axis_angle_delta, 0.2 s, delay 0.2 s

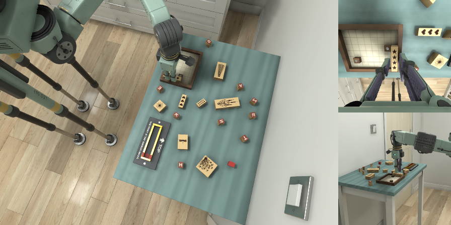R 629 -52 60, 0 0 -100, -33 -94 0, 23. Base. Camera 656 -459 832, -5 30 -95, 100 -1 -6

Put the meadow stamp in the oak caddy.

position: 1.4 -4.2 1.3; rotation: 0.04 0.06 -1.00 2.6; gripper: 6.3
